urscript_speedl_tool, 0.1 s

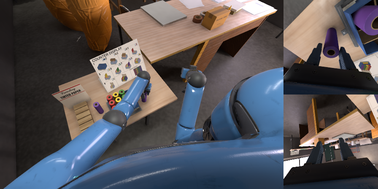R 281 565 505, 16 60 79, -98 0 20, 47. L 21 774 480, 4 99 15, -96 0 27, 49. Base. Camera 1755, 0 86 51, 100 0 0

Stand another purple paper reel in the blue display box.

speedl(in_tool([0.000, 0.000, 0.000, 0.00, 0.00, 0.00]), a=5) # right
rq_move(128) # right
speedl(in_tool([0.000, 0.000, 0.000, 0.00, 0.00, 0.00]), a=5) # left
rq_move(210) # left
set_base([0.000, 0.000, 0.00])
